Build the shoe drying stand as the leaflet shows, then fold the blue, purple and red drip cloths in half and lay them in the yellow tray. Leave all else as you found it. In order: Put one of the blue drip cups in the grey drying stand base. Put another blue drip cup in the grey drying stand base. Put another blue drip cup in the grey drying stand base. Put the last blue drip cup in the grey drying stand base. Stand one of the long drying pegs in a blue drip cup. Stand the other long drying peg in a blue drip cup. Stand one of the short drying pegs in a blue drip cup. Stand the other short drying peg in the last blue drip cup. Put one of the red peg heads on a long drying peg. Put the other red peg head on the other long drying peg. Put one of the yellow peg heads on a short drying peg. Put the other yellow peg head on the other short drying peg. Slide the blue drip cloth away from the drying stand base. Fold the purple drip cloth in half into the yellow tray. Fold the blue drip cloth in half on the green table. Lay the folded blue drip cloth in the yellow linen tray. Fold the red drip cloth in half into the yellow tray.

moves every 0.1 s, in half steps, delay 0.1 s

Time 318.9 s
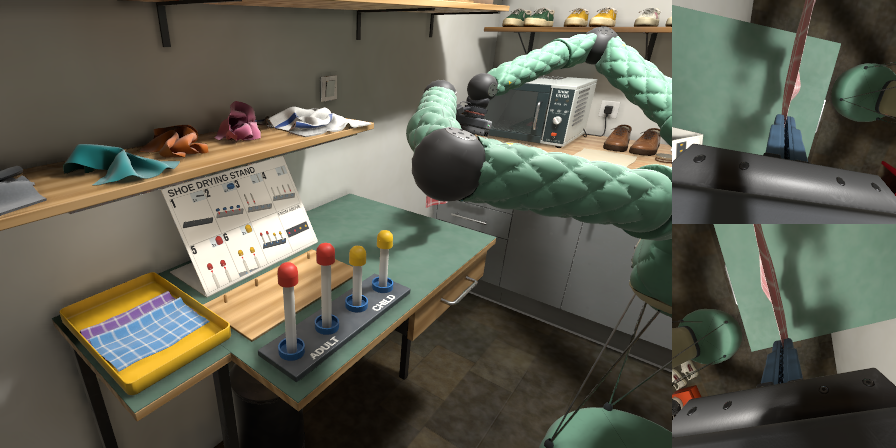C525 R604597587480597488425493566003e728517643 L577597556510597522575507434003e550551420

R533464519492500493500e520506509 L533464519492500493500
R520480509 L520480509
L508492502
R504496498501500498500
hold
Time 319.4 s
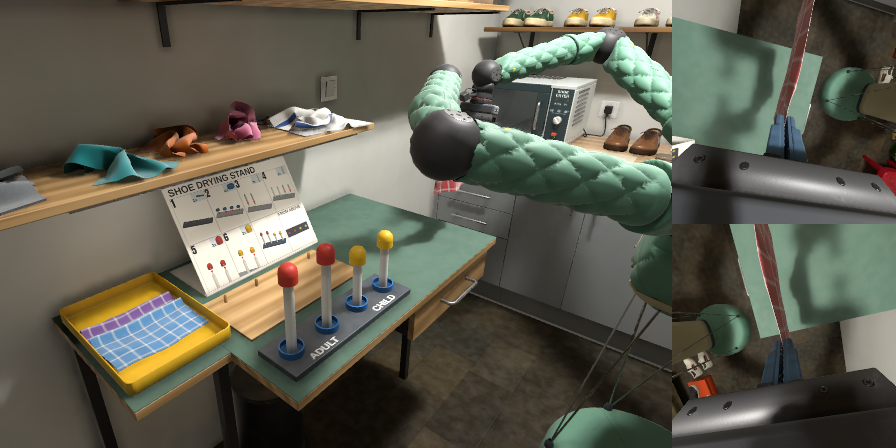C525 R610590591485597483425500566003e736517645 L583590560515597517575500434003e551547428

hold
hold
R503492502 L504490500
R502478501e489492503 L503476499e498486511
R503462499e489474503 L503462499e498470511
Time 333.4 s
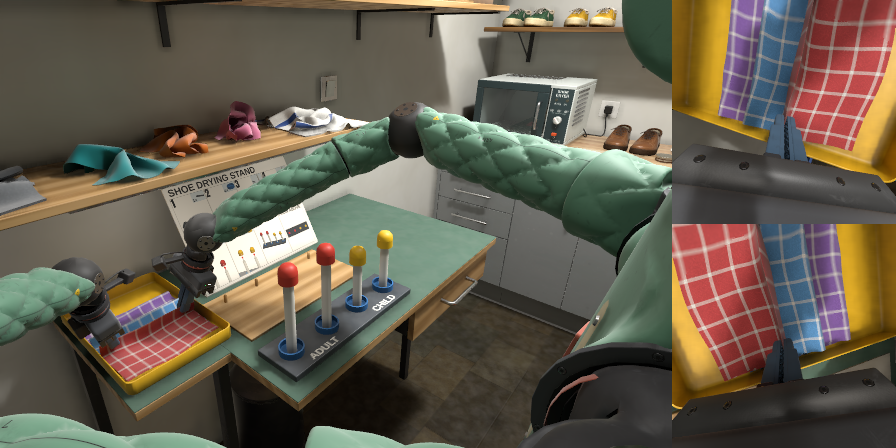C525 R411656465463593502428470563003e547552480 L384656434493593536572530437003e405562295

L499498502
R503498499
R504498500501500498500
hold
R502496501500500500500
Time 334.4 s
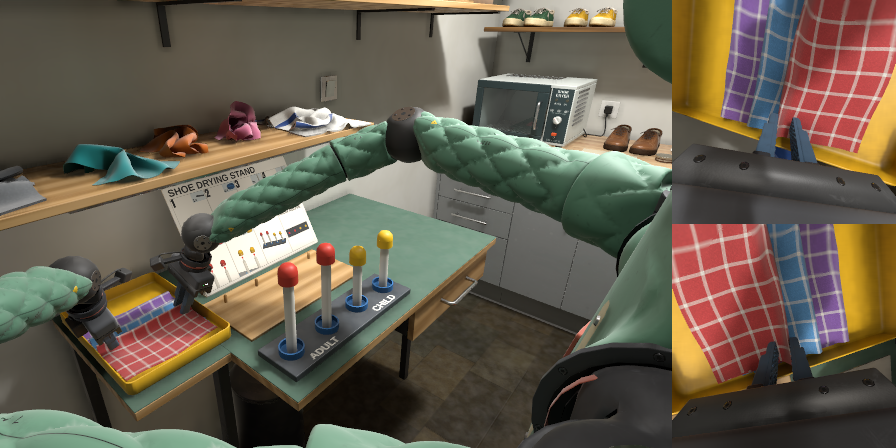C525 R409657467464593502428471563018e545554480 L382657436494593536572529437018e405563297

R503496499
hold
hold
R502496501 L501496503501500503500
R498496503502500501503 L500496504501500503503
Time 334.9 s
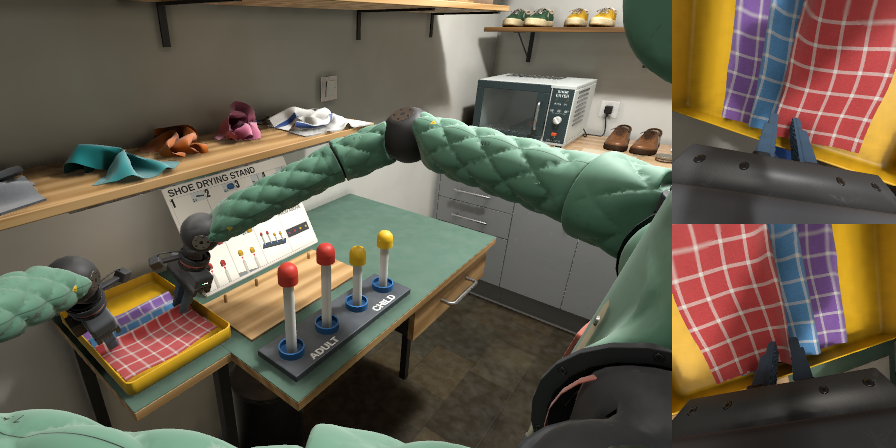C525 R408657467464593502428471563018e545554480 L381657436494593536572529437018e405563297

R494496506503500502500 L496496507503500502500
R493494507504500505506 L493494507504500505509
R497488505506500509500 L495486504506500509500e502504515
R501478503511500513507 L501478503511500513507e501494503
R506470499516500517500 L507470497514500516500
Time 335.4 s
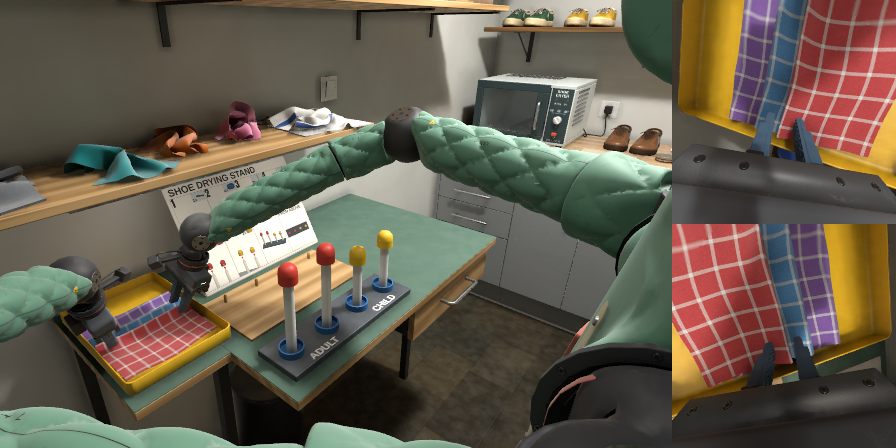C525 R407656469460592505429466562026e545553479 L380656438490592539571534438027e406562297

R511466493516500517500e499476497 L512468491516500517500
R524470480511500513500e503476499 L523468481511500513500
R538476469505500508500 L538476469505500508500
R546480463502500504500 L546482463
R549480462 L547480461502500501500
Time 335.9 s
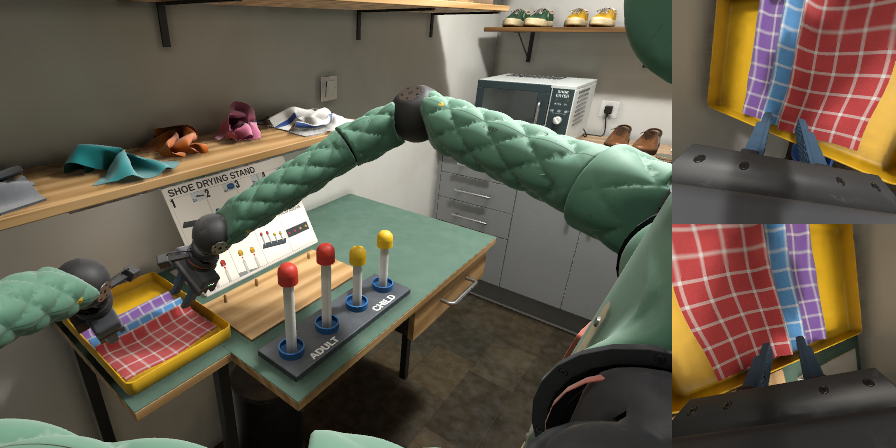C525 R411649465449585514434451557033e550542481 L384649434479585548565549442034e404556288

R547476461 L546474463502500501500
R544468463502500501500e512484503 L544470463e497490477
R539460467e511478502 L540460468502500501500e502482482
R535452470e511480502 L537450474
R533448473500500500500e513478501 L533448473
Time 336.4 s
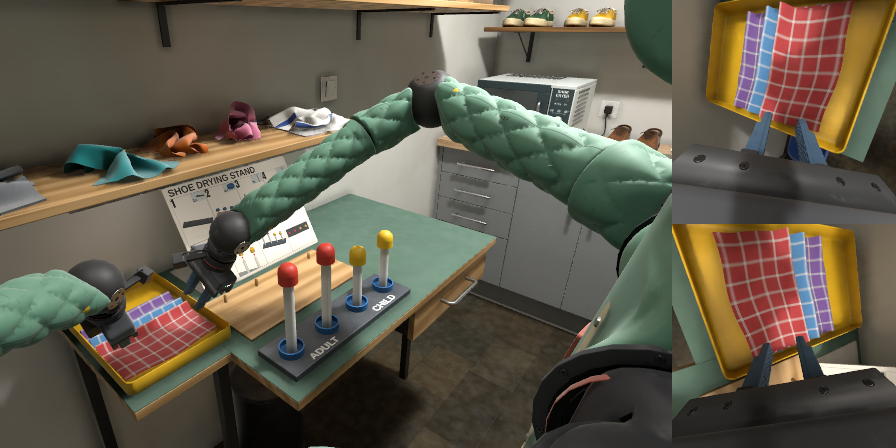C525 R423641455448584516435449557033e557535484 L396641424478584550565551443034e404552277

R532450478502498501500e513478501 L535450474499498502500
R526454488500492500500e517480503 L539454479500490500500
R519460500497484498500e517484503 L539460486499484497500
R517466506496478495500 L541466490496480495500
R515466509498476496500 L542466493495476497500
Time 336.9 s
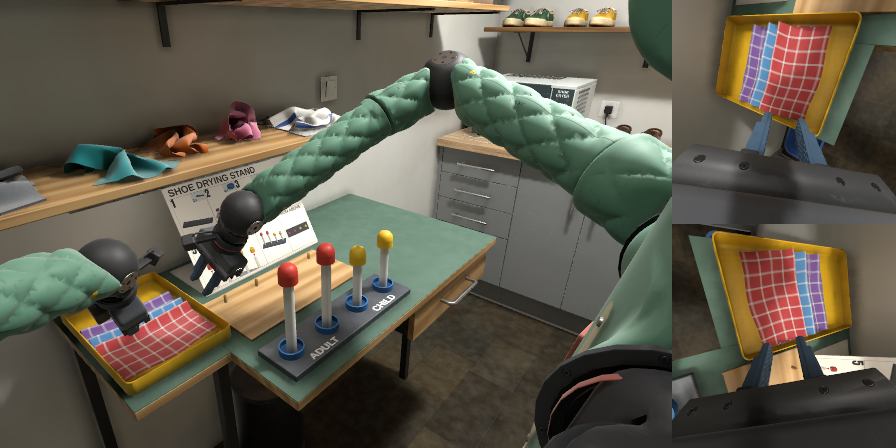C525 R430629450447584512432449553033e565527485 L405629417475584548569551448034e405546270

R512470507498478496500 L539468493497478498500
R512474507498482496500 L533474492498482496500
R510480504498488499500 L523482493499488497500
R506486501498492499500 L517488496498494499500
L508492498
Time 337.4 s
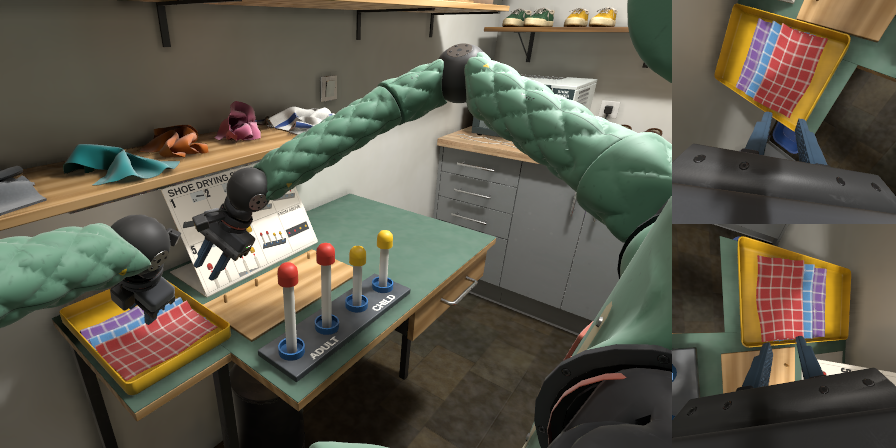C525 R432622452449586501422452540033e572524487 L414622415469586541579547460034e405543273

L504496500500498500500
hold
hold
R507492500501498498500 L507492500498500499500
R512488500499496497503 L515486498498498496503
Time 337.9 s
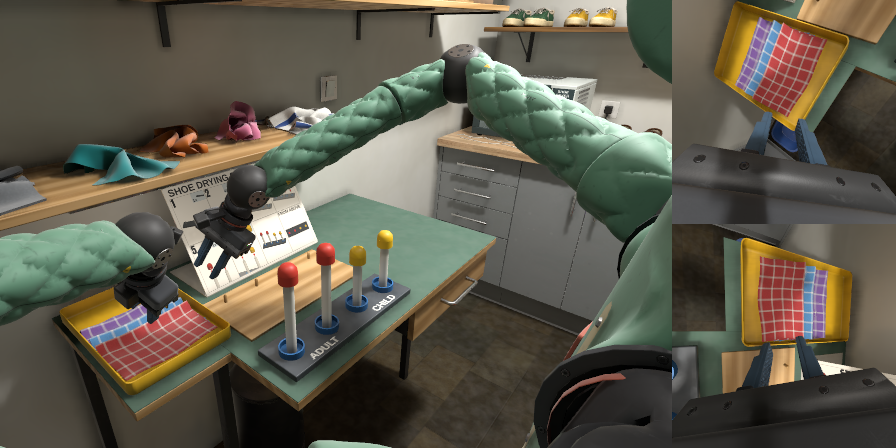C525 R432622452449586500421453539033e572524488 L415622415469586540579547461034e405542273

R516480500497492493500 L528478496497492493500
R523472500496490488505e502508504 L538472495497488489503
R529464502495486485500e507504504 L548464494495486485500
R535458500493484481500e509508505 L557458491493484481500
R540452496493484481500e510510506 L561452488493484481500e504476524
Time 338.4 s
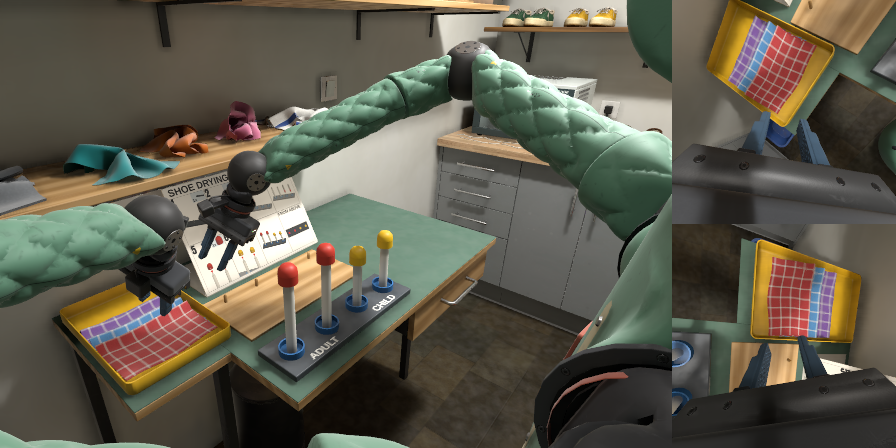C525 R436617452455589495415460535038e576523488 L421617414472589536585540466039e406539275

R543450491493488481506e505504503 L553448486493488481506
R543444479492500483500e504488498 L540444480492500483500
R545438469493512484503e505472491 L529440471493512484503
R544434463495516485500e505464489 L522436469495518485500
R545438462495516485504e505466489 L521438466495518485505
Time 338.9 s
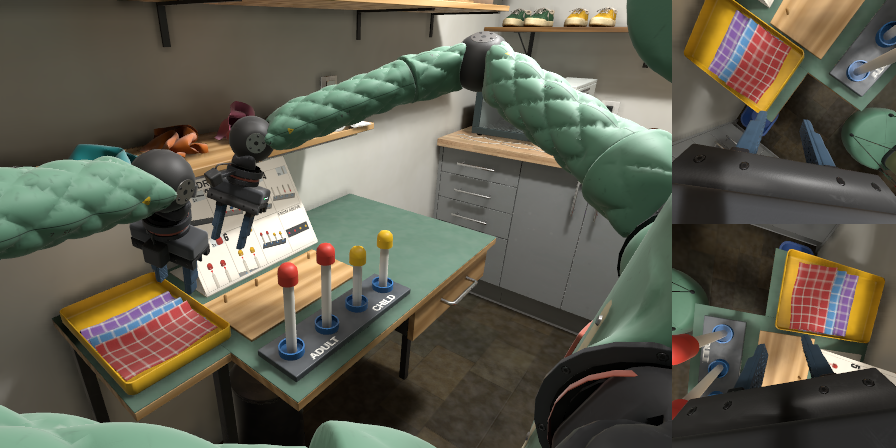C525 R448602449472595485408478532047e582517488 L435602409487595528592522468048e407532273

R550440465495516485500 L523440467494516487500
R555448468497518486508 L524448468493516489507
R564460471497518489500 L528464466492518490500
R575474473496518491508e536478499 L530478462493518493508
R578480475498518492500e540480499 L530486459493518496500
